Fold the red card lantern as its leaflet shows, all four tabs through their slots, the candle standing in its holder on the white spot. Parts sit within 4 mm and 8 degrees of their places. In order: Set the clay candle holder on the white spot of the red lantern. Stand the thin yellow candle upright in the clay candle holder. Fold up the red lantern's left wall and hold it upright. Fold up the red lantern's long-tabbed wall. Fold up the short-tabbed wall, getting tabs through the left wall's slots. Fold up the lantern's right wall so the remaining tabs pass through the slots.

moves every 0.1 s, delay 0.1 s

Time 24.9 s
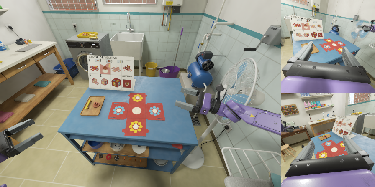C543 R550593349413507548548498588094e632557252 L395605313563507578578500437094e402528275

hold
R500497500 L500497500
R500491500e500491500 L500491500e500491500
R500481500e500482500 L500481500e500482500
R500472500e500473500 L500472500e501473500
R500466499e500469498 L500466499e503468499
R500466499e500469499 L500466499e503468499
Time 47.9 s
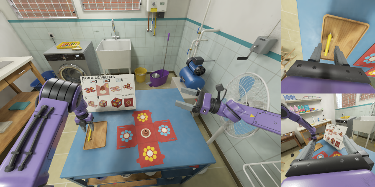C543 R550593349413507548548498588094e632557252 L415677348503598482599500516038e445558312

L500519498501500500497
L500512498
L501506499500500500497
hold
L500502500500501500497
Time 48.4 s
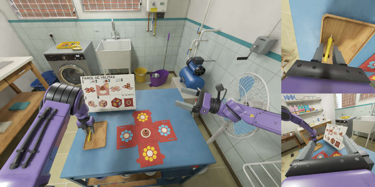C543 R550593349413507548548498588094e632557252 L415683348503599483599500516032e444563313

hold
L500502500500500499497
hold
L501502500500500499497
hold
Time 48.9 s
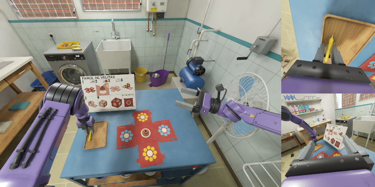C543 R550593349413507548548498588094e631557253 L415683348503599483599500516023e444564314

L501502500500500500497
hold
L500502500499500500497
hold
L500501500500500499497
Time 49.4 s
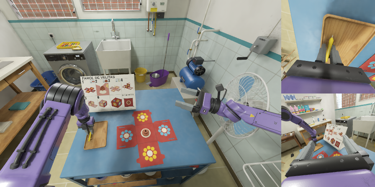C543 R550593349413507548548498588094e631557252 L415683347502599483599500516018e444564313

hold
L500499499500500500497
L500499500500500500500
L500500500500500500497
hold
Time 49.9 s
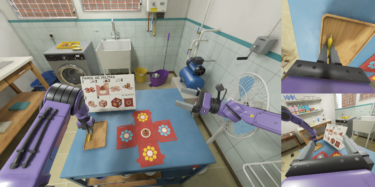C543 R550593349413507548548498588094e632557252 L415683347503599483599500516011e444564313

L500500500
hold
L500500500500500500497
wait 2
Re502505499
Re505514497
Re507523496
Re508526494
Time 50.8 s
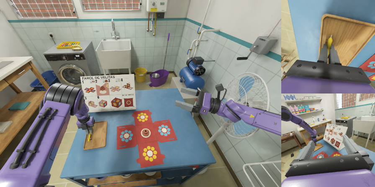C543 R550593349412507548548498588094e633561252 L415683347503599483599500516011e444564313

Re507525494
Re506523494
Re505522495
Re504521496
R500500500500500500460e504522496
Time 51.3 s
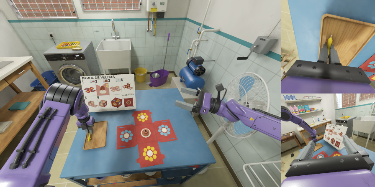C543 R550593349413507548548498588094e635568250 L415683347503599483599500516011e444564313

R501502500499501500460e503518496 L500497500
R501507501499502499468 L500492500
R502515502497505498500 L500482500501500500500
R503524504495507498500 L501471501503500501500
R504532506493510497500 L506463502508501501500
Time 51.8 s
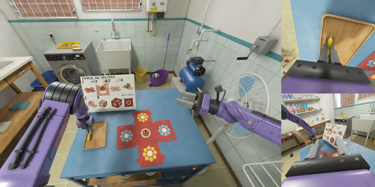C543 R550597349415510551551499586050e636575249 L415679347503599484599500516011e444560312

R504538507492511497500 L514461503513501502500
R504541507492512496500 L527467503518501502500
R504542507491513496500 L540475503522501502500
R505542507491513495500 L550483503524501503500
R505543507491513495500 L556488503525501503500
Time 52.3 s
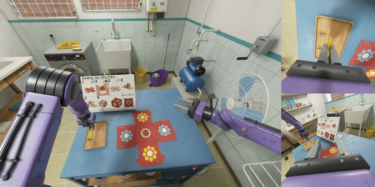C543 R551611352423518561563505578050e636576250 L424668349501600504599499515011e449546307

R505543507491513495500 L558491502524501503500
R505543507491513495500 L559491501524501503500
R505542507491513495500 L559490502524500503500e458490493
R505542506491513495500 L560489503525500503500e464500499
R505542506491513496500 L560487504526500503500e483508505
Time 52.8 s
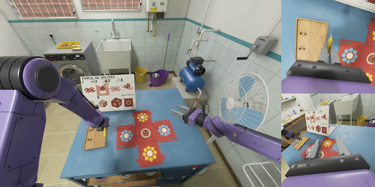C543 R554629355437532571577510563050e635583252 L449664350496592539599499513011e441535300

R506542506491513496500 L562487504527501503500e507512509
R506543506491513496500 L562487504527501503500e529514510
R507543506492513496500 L563488503526501502500e547516508
R506543506492513496500 L562488502526501502500e560517504
R506542505492513496500 L562488501526501502500e559521502
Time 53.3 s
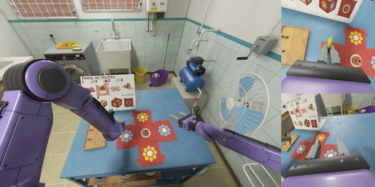C543 R555644357450543576586512550050e633590255 L470659351493575566599499512011e446539303

R505541505491513495500 L562488500526501503500e551528504
R506542505491513495500 L562487500526501503500e541534506
R505541505491513495500 L561487500526501503500e538539506
R505542505491513496500 L560487500526501503500e537542504
R505541505491513496500 L556491499525501503500e539546500
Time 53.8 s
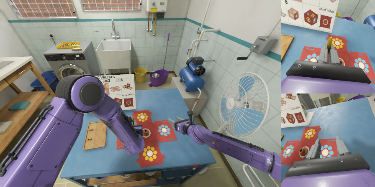C543 R558660360467554577594511533050e629597260 L494655351492548587600499510011e465549305

R505540504492513496500 L551497499524501503500e538548497
R505534503493511496500 L540507499521501502500e533550496
R504527502494509497500 L527517499517501502500e526550496
R502518501 L515521499511500501500e515542498
L507520499e507534500
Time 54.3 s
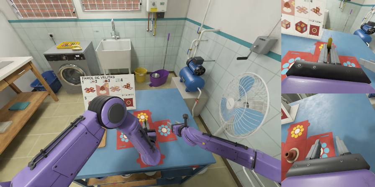C543 R560674361481563575598509517050e623604266 L512657351491520598600500509011e480570304

R500504500499501499500 L502513499503500500500e500522502
hold
L499503500
hold
hold
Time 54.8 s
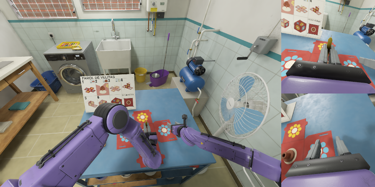C543 R560675361483564575598509516050e623604267 L513660351491517598600500509011e480576305

hold
L500501500
L500502499e497504502
L500504499e495506503
L499506499e493509505
L499509499e494511503
L500511499e494514503
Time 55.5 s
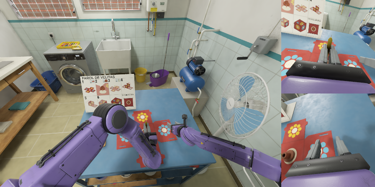C543 R560675361483564575598509516050e623604267 L512661351491518598600500509011e478578306

R500500500 L500513499e495515502
L500513500e495517502
L500513500e494516502
L500512500e494517502
L500509500e494515502
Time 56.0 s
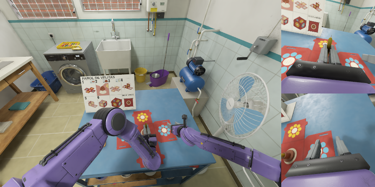C543 R560676361483564575598509516050e623604267 L512666351491517598600500509011e476585306

L500507500e494512502
Le494507502
hold
hold
hold
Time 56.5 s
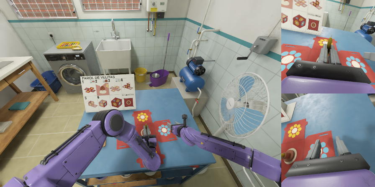C543 R560675361483564575598509516050e623604267 L513668351491517598600500509011e474587307

hold
L500501500500500500525
hold
hold
hold
L500499498
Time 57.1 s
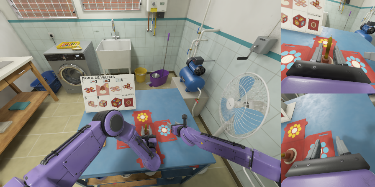C543 R560675361483564575598509516050e623604267 L512669351491517598600500509036e474588307

L500497493
L500495485499500500500e496498502
L498492475e494499503
L491492467497500499514e485499507
L481494460495500498500e480497509
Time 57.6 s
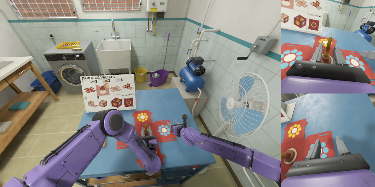C543 R560675361483564575598509516050e623604267 L512667347491518598600500509036e474587307

L469497459491499497500
L456501460488499497500
L446504468486498496500
L438506477485498496500
L434506491485498495500
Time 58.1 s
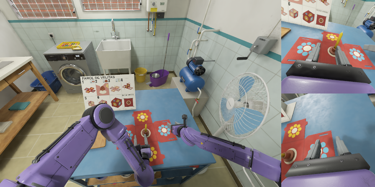C543 R560676361482564575598509516050e623604267 L501667332492530595600498509050e464584311

L434507504485498496500
L437507519485498495500
L443507531484498495500
L451509537484499495500
L459512537485499495500
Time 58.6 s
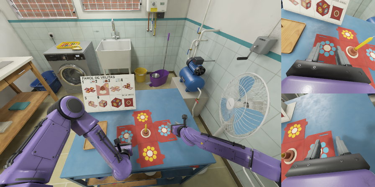C543 R560676361482564575598509516050e623604267 L476669334492549587599494513050e433579314

L469515531487499496500
L480517522490499497500
L489514513493499498500
hold
L498504501
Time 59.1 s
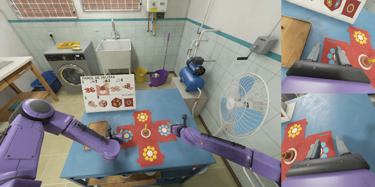C543 R560676361483564575598509516050e623604267 L464675346493563577598492515050e412578308

hold
hold
hold
R499503500 L501504500
R499507500 L502507501
R498513500 L503513501e510509504
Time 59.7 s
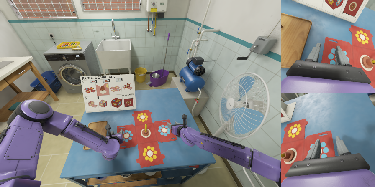C543 R560676361483564575598509516050e623604267 L464677346493564577598491516050e412579308

R498518500 L504517501500501500500e510511504
R497519499 L504519500e510512504
R495518498 L505517500
R493512498 L506512500
R492508498 L508507500
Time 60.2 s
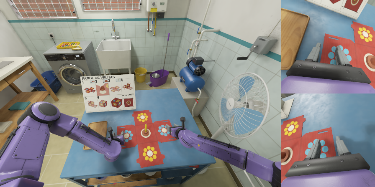C543 R558682361482564575598509516050e621607268 L465683346494564577598491515050e415582309

R492503499 L509503501
R491503499 L510503501
R492501499 L509502502
R494499500 L508500502
R494495500 L507495502
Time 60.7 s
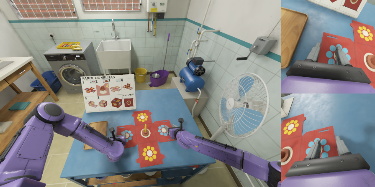C543 R557683361484564575599507515051e620609269 L467683347492564577598493516051e418584311

R493489499500499500500 L508489502500501499500
R491481499500499499500 L508481501500501501500
R489475497501499497500 L510475501500501503500
R487472497501499496500 L512471501499502504500
R485472497501498495500 L514471502499502505500
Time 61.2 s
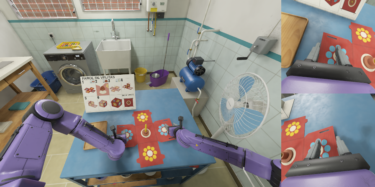C543 R556678361487564576599504514052e620607269 L468678347489564576599497517051e418581311

R485477497500498496500 L514475502499502504500
R487484498500498497500 L512482502500502503500
R492496499499498501500 L507495501500502499500
R498508500499498504500 L501507500501501496500
R503519501498499508500 L495518500501501492500
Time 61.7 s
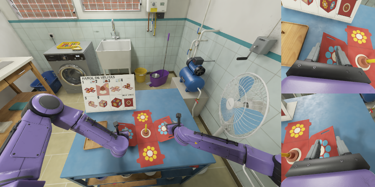C543 R554670361491564576599497514051e620603272 L471671347486564576599503516051e421575312

R507525501498499511500 L492524499501501489500
R507525501498499514500 L491524499502501486500
R507522501498499516500 L492521499502501484500
R505516500498499515500 L494516499502501485500
R504510500498500512500 L495511498502501488500
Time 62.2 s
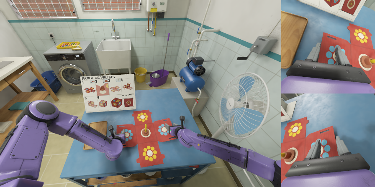C543 R557680361479563574598514515050e621607267 L467679347497563577598486515050e413582308

hold
R502503500499500504500
hold
hold
hold
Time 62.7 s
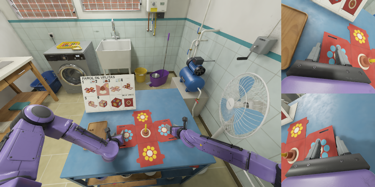C543 R558681361475563574597521515050e622607266 L466681346501563578597480515050e410584307

hold
L500501501
R501501501 L500502502
R500502501 L501502502
R498502502 L502501502500500499500
R496498501500500502500 L503498502500500497500
R495491500500500504500 L504492502500500495500
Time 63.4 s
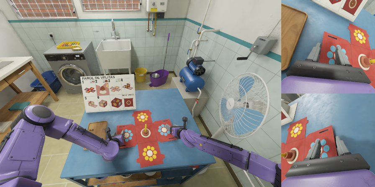C543 R558681361475563574597521515050e622607266 L467682347501563578597479515050e410584307

R495482499499500507500 L505484501501500493500
R494474499499500509500 L506475501501500491500
R491468498498500510500 L509468501500501490500
R487465498498500509500 L513464502498502491500
R482463497 L518463503496503493500e490476493
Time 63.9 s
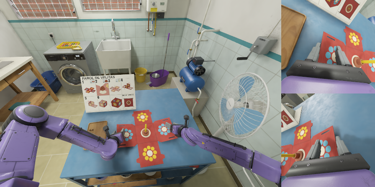C543 R556675361470561573595529514051e624604266 L468675348506562578595471515050e406581305

R478465496 L523464504494503495500
R478469496500499502500 L527467505492503497500
R480475497 L528470505491503498500
R485483498 L528475504492503498500
R490490499 L526479504494503498500
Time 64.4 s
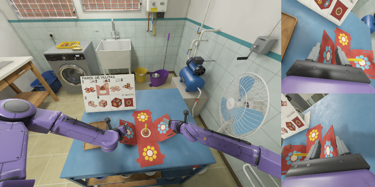C543 R549661360467561572593534514050e625599267 L476662349513567573593466515050e404572303

L521485503496502499500
L515490503497502499500
hold
hold
hold
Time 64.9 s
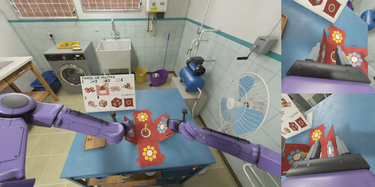C543 R547659360467560572593534514050e625598268 L484656350516572568593466514050e407568304

L500499500500500500500
L500499500500500500460
L500500500500500500460
L500500500500500500468
L500500500
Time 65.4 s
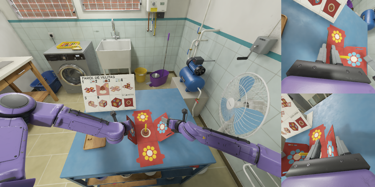C543 R547659360467560572593534514050e625598268 L484656350517572568593466514001e407567304

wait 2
R503503500
R508507501
R515516502500501500500
R520523502
R522528502500501499500
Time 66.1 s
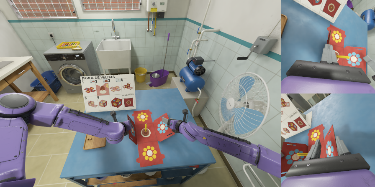C543 R549661360467560572593534514050e625599267 L484656350517572568593466514001e407567304

R522527502500500498500 L501499500500500501500
R518517502 L503498499501500502500
R514503502501498497500 L504496499501501504500
R509488501502497497500 L505496501501503505500
R503477499502495496500 L506496503500505505500
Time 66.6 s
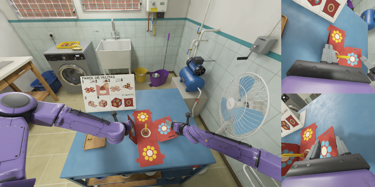C543 R557669361468561573594532515050e626600265 L485655350515572568594468513001e409566305

R495476494502494496500 L505498505500507503500
R488482490502493495500 L503498507500508502500
R480490485503493495500 L501499508500509501500
R475496482503493495500 L500499508500510500500
R473499479503493496500 L501500509501510500500
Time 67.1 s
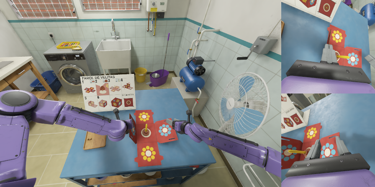C543 R554662359466561572594526522050e627596264 L486654352518572567596471506001e409565305

R472501479503493496500 L501500509501510500500
R471502478503492496500 L501500509501510500500
R471502478503492495500 L501500508500510500500
R471502478502492495500 L502500508500510500500
R471501478502493495500 L502499509500509500500
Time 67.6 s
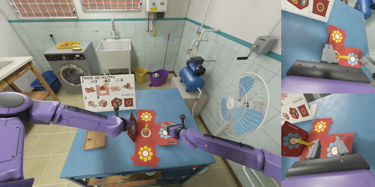C543 R543662350462560571592519534050e626598265 L487654356528572563595471491001e405566303

R472501478502493495500 L502499509500509501500
R472502478503493495500 L503499509501509501500
R472502478503492495500e493510505 L503500508501510501500
R471502478503492496500 L503500508501510500500
R471501478503492496500 L503500508500510500500
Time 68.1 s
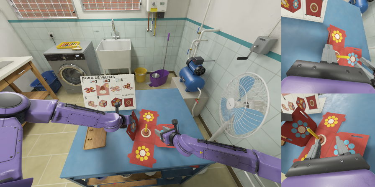C543 R532663341459560569590511543050e624601268 L488654359535572559594471479001e405565303

R471502478503493496500 L503499508500510500500
R471502478503493495500 L504500508500510500500
R472502478502493495500 L504500508500510500500
R472502478502492495500 L505500508501509500500
R472502478502492495500 L505500508501510500500
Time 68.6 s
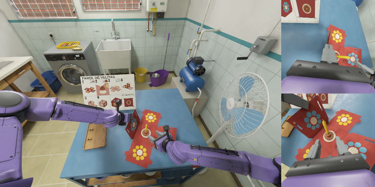C543 R520664333457560567585504552050e620604272 L489654362543572554590471467001e406563303

R471502478503492495500 L504500507501509500500
R471502478503493496500 L504499507500510500500
R471502478503493496500 L505499507500510501500
R472501478503493496500 L506499507500510501500
R472502478503492495500 L506500508501509501500
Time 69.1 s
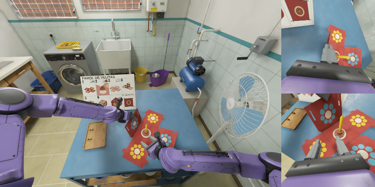C543 R510664325454560565580497560050e615607276 L491654365549572548585471457001e409561304

R472502478503492495500 L506500507501509500500
R471502478503492495500 L505500507501509500500
R471502477502493495500 L505499507500509500500
R472501478502493495500 L505499506500509501500
R473502478502493495500 L505499506500507501500
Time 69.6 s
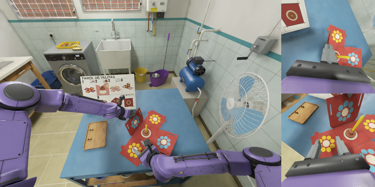C543 R499665317451561562573490567050e607610281 L493655368555572542579471446001e415558306

R475505480503493495500e478510509 L504499506499505502500
R477508482503492496500 L504499505498503502500
R483515486503493496500 L503499504498501503500
R489519491502493496500 L502499503
R494519495502494496500 L502499502499500502500
